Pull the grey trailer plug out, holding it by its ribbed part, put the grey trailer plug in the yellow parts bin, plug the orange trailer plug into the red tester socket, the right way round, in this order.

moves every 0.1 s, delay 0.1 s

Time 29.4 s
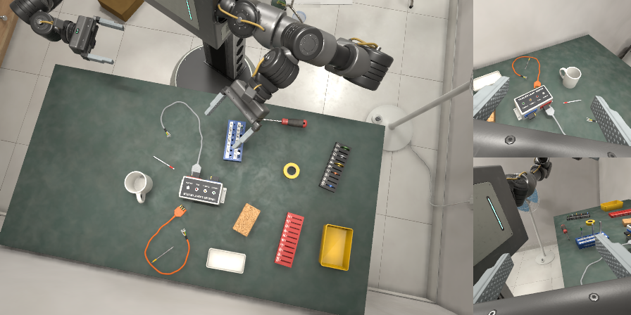C580 R404717382597511479479500402110e320745448 L488692304435550444438507578110e587685346

hold
B496500505
B485500519
L502499502 B472499537
B461498553
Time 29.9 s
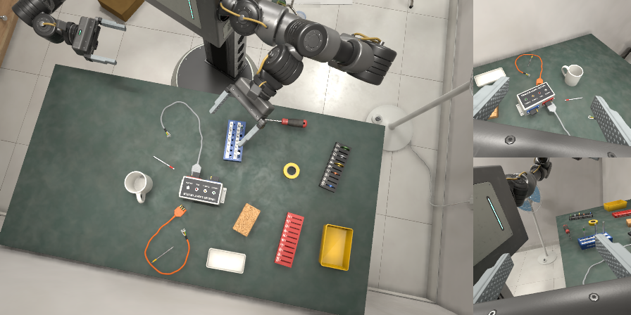C580 R408718382598511483483500401110e321745447 L494693307437551442435507576110e590685351

L506498505 B453497561
R503499502 B451497562
B454498557
B462498548
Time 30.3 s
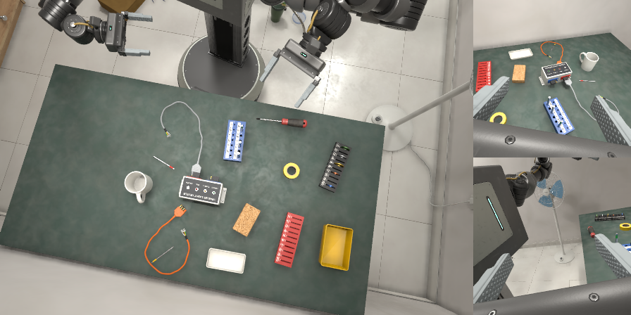C580 R433717391599511501501500400110e334745438 L531692334448550431422507563110e615686391

R497501498 B473499535
B487500517
R497501497 L497501496
hold
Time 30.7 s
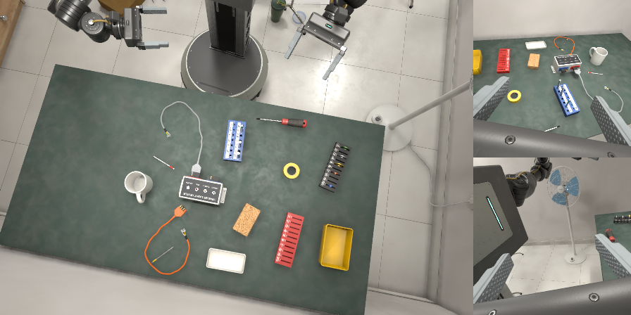C580 R443717397599511509510499400110e342745434 L546692349454550426417507556110e627686417

hold
hold
hold
hold
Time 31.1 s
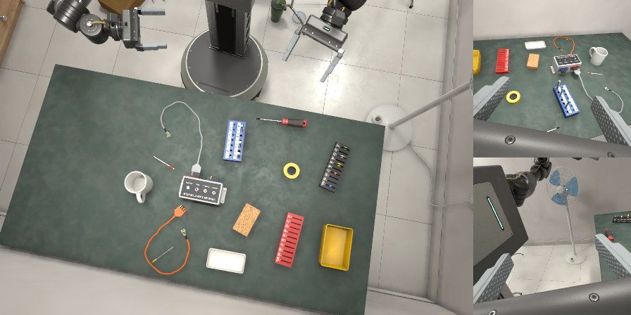C580 R442717397599511509509500400110e342745434 L545692348454550427417507556110e627685417

L499501498
hold
hold
L501503498500500500460
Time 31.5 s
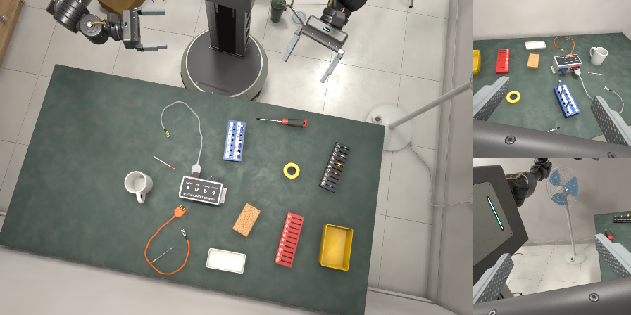C580 R442717396599511509509500400110e342745434 L545692347454551427417507556110e627685417

L502508493500500500460e500508495
L503517486500499500460e501514494
L505524480500499500461e500514496
L506531474e502507506
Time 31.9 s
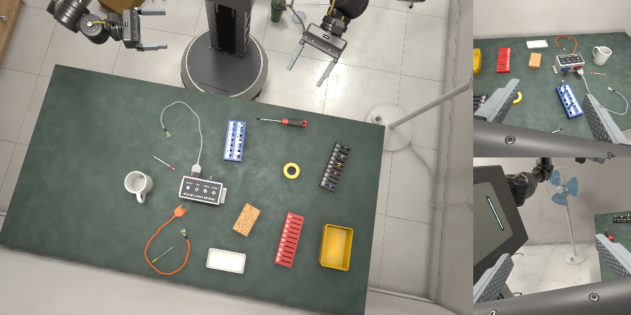C580 R442717396599511509509500400110e342745434 L546697343455551426417507556078e627689415

L508536469500499500500
L508540467501498500500
L503541466501497500500
L493541467501497500500
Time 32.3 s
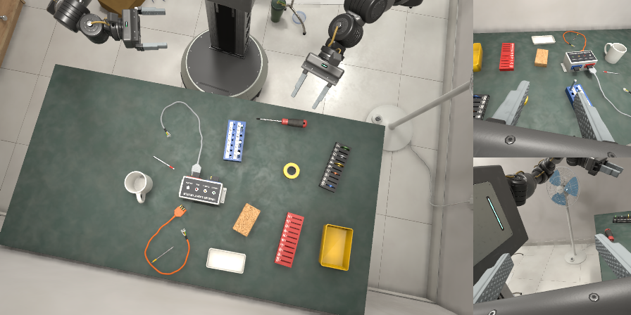C580 R442717396599511509509500400110e342745434 L548713329456552426416506554060e627692416

L483539469501496500500
L472535473502494500500
L464531476503494500500
L458526479503494500500e459537437
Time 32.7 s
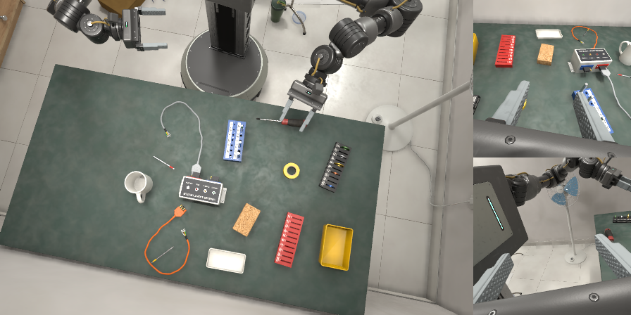C580 R442717396599511509509500400110e342745434 L540729317461554425413504549060e622703399

L454524483502493500500e453527440
L451519486502493500500e449513443
L451517488502493500500e447498449
L450515489503493500500e444488452
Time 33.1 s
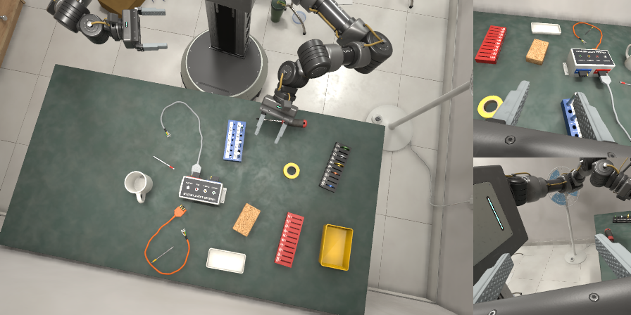C580 R442717396599511509509500400110e342745434 L520739309467556424409502541060e604715374

L449514490503493499500e441481455
L450514491503494499500e440477463
L450514492502494500500e440475469
L450515492503493500500e436472473
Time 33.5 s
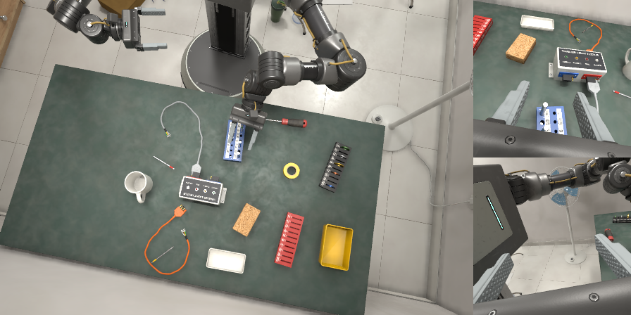C580 R442718396599511509509500400110e342744434 L499745305475560424405501532060e579708356

L451514492503493500500e434470479
L451516492503494500500e434473485
L452519491503495500500e438477492
L456523489502496500500e445490496
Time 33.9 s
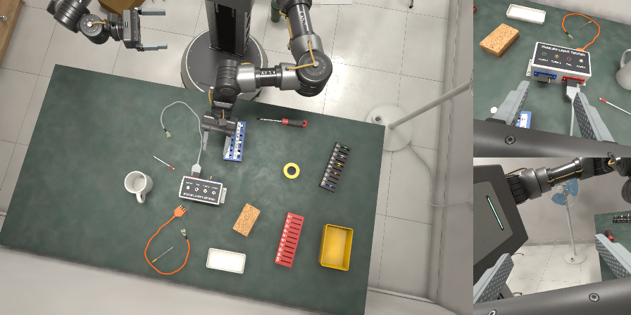C580 R442717396599511509509500400110e342745434 L477752301483563424403500523060e552696347

L462529488501497500500e453508497
L471532489
L480529491
L488523494
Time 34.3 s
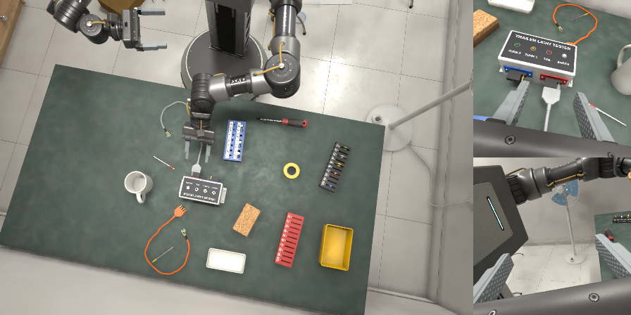C580 R441717396599511509509500400110e342745434 L463764296486564424402501519060e532696345

L493514497e497515499
L497507500e501510500
Le502506499
hold
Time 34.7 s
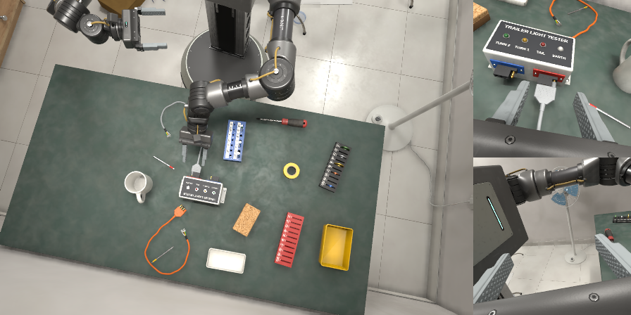C580 R442717396599511509509500400110e342745434 L460769294486564424402500519060e529702345

hold
L501503498501500500492
L502508496
L502516492
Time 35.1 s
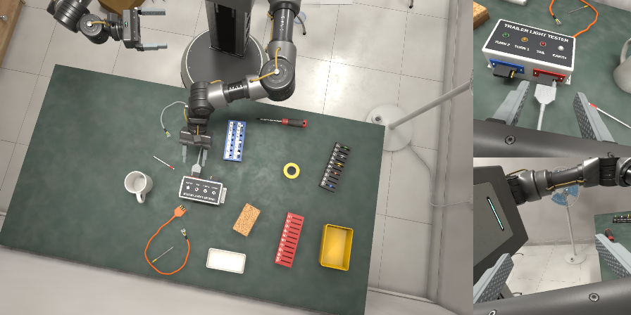C580 R442717396599511509509500400110e342745434 L460770294485564425402500519060e529703345

L502521490
L501521489
L500518490
L499514493
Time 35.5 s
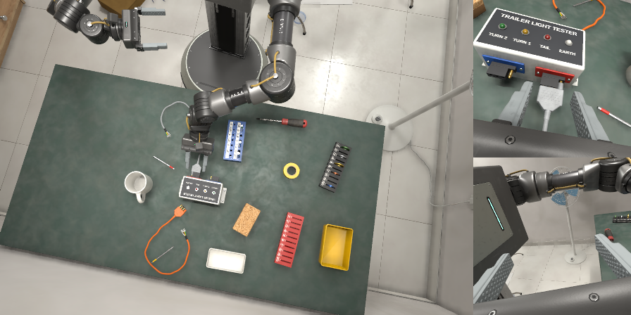C580 R442717396599511509509500400110e342745434 L460779289486565425402500519052e529709345

L499509495
L499505497
hold
hold
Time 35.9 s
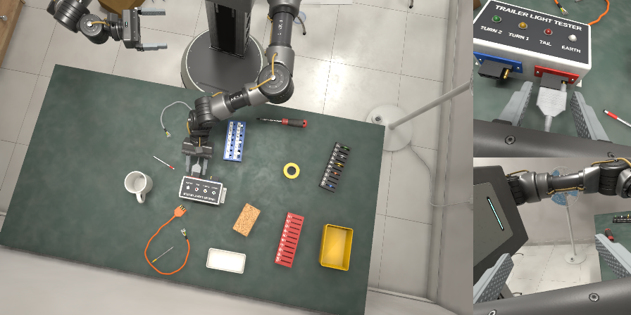C580 R442717396599511509509500400110e342745434 L460782287486565425402500519052e529711346

L501499500500500500460
L501499500500500500460
L500500500500500500460
L500500500500500500463
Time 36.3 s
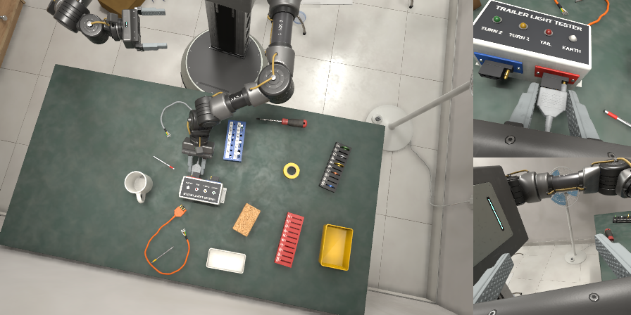C580 R442717396599511509509500400110e342745434 L460782287485565425402500519035e529710346

L500500500
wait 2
L501500505
L502500510
L503500518
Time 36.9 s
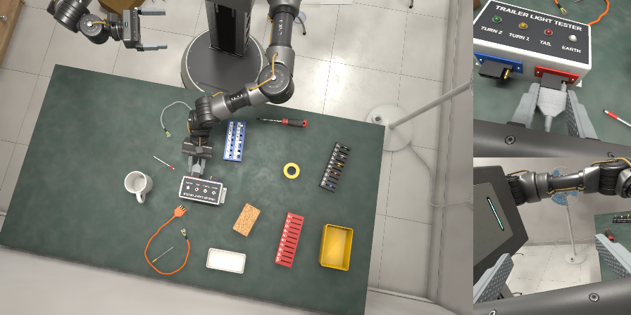C580 R442717396599511509509500400110e342745434 L460782287485564425402500519034e529710346

L504500526
L505500531
L505498524
L504497517
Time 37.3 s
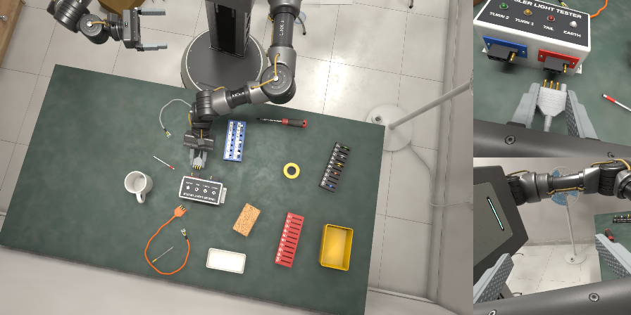C580 R442717397599511509509500400110e342745434 L462781296485564425402500519034e531711346

L503492515
L502478511e498486499
L501465508e496475498
L500455504499499500500e492458501
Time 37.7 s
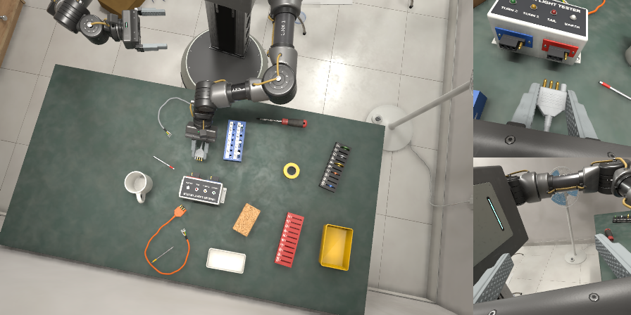C580 R442717396599511509509500400110e342745434 L463777302485564425402500519034e531709345

L499449501e489444503
L499445500498500500500e491434508
L500443499497500500500e492433513
L500443499497500501500e494436517
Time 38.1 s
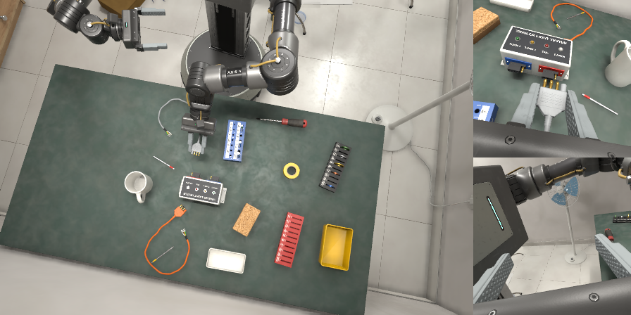C580 R442717396599511509509500400110e342745434 L463756303485563424402500519034e528687347

L501444499497499501500e500447517
L500445499497500501500e500452519
L499445498497500500500e502457520
L500444498497500500500e505465518
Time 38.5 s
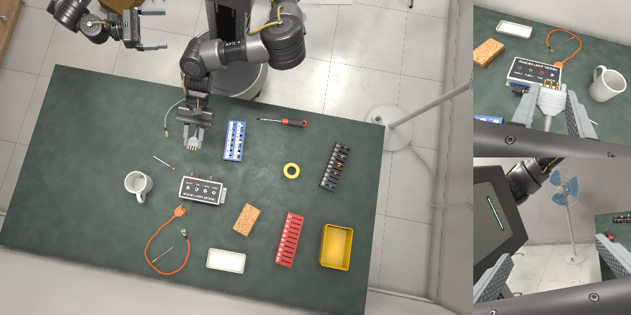C580 R442717396599511509509500400110e342745434 L463732303484559420402499519034e527663354

L500447499497500501500e508472516
L500454499497500501500e505474516
L500462499497500501500e501474518
L500474499e500481514
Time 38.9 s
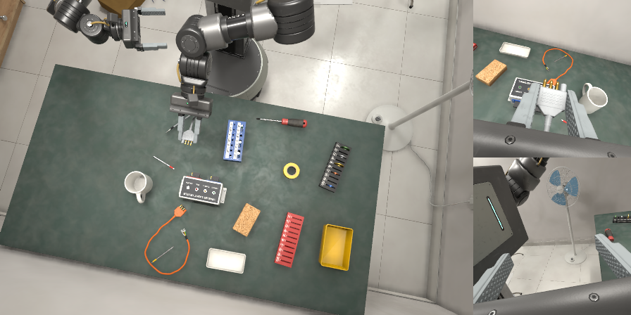C580 R442717396599511509509500400110e342745434 L463710302484555418402500519034e530650362

L500484499499500500500
L500493500
hold
hold
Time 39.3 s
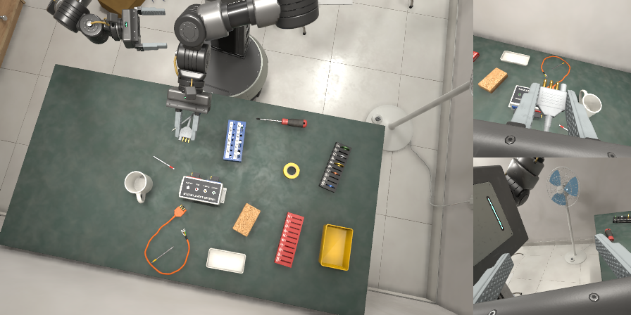C580 R442717396599511509509500400110e342745434 L463702302484553417402500519034e530644366

hold
hold
hold
hold
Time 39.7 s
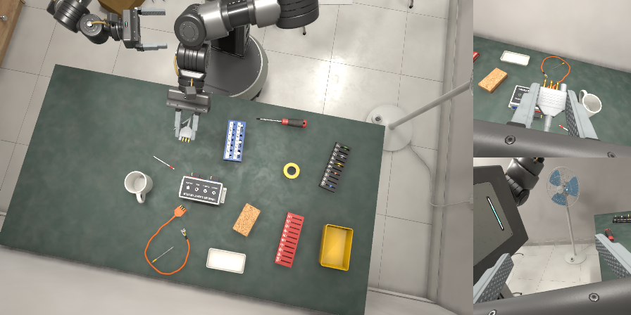C580 R442717396599511509509500400110e342745434 L463702302484553417402500519034e530644366

hold
hold
hold
hold
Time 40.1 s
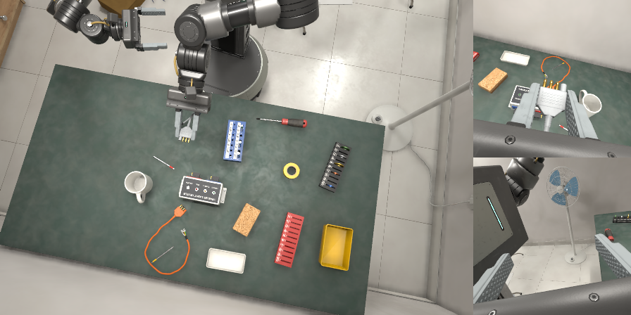C580 R442717396599511509509500400110e342745434 L463702302484553417402500519034e530644366

hold
hold
hold
hold
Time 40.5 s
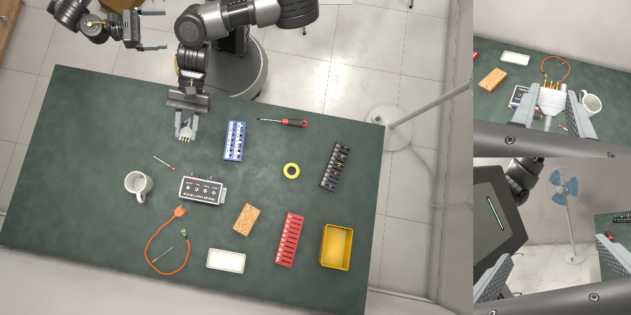C580 R442717396599511509509500400110e342745434 L463702302484553417402500519034e530644366

hold
hold
R500498500 L500497500
R500492500e500492500 L500491500e500492500
R500483500e500483500 L500483500e500483500
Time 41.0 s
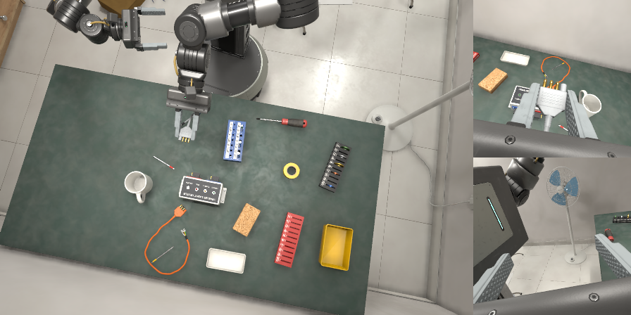C580 R442717396599511509509500400110e342745434 L463701302484553417402500519034e530644366

R500477501e500478500 L500477501e500478500
R501473501e500476498 L501473501e500476501
R501475501e500477499 L501475500e500477501
R500478500e500478500 L500478500e500479500
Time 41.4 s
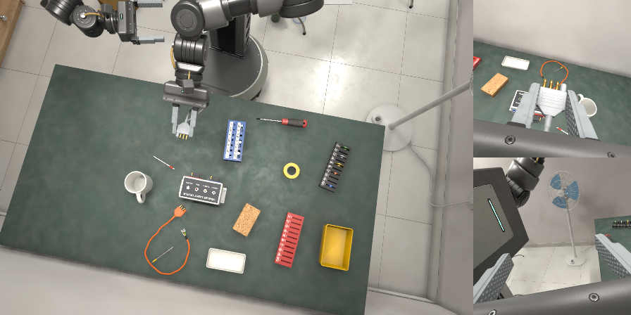C580 R442706396599511509509500400110e342736434 L463691302484553417402500519034e530635366

R500479500e500479500 L500480500e500480500
R500480500e500479500 L500480500e500480500
R500481500e500480501 L500480500e499480500
R500481500e500480501 L500480500e499480499
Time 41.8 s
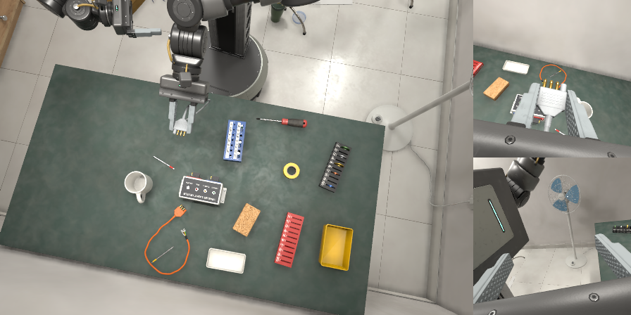C580 R442697396599511509509500400110e342727434 L463682302484553417402500519034e531626366

R500485500e500482503 L500485501e499481498
R500492500 L500493501
R500498500 L500498500
hold
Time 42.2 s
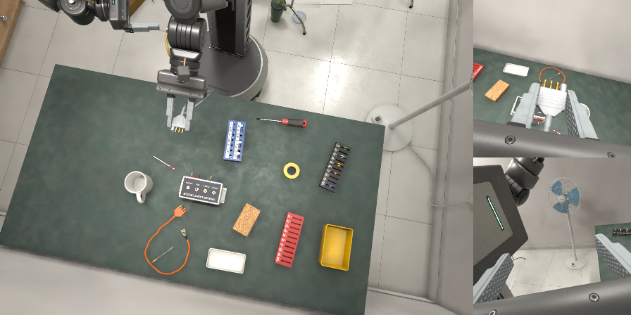C580 R442692396599511509509500400110e342719434 L463677302484553417402500519034e530619365

hold
hold
hold
B502500501
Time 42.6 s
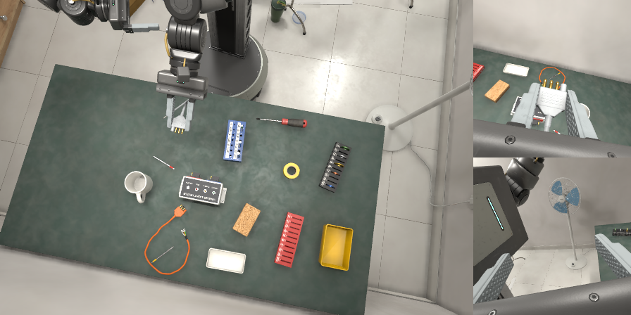C580 R442692396599511509509500400110e342720434 L463677302484553417402500519034e530619366

B509500504
B520500507
B531500510
B540500512
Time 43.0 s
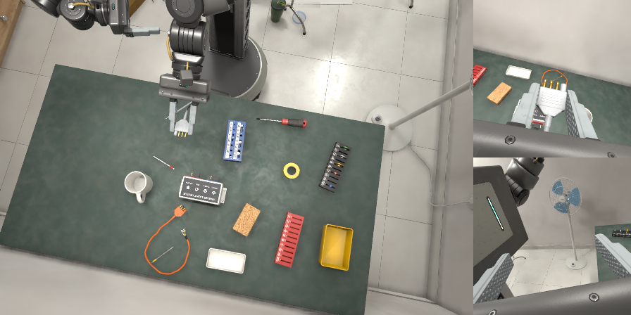C580 R442692389599511512512499401110e340720423 L465676295486553416401500516034e531619360

B549500516
B556501520
L501500500 B562501524
B565501525
